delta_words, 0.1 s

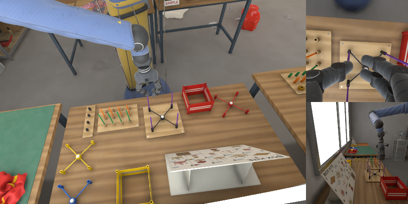R -59 677 569, 7 100 7, 99 -7 12, 14, tips 0 -19 176, 15 17 178, -15 17 178. Base. Camera 869, -5 80 60, 100 7 0

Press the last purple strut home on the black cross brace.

R down 4 open 1t500500500i500501500m500500500 B500500500
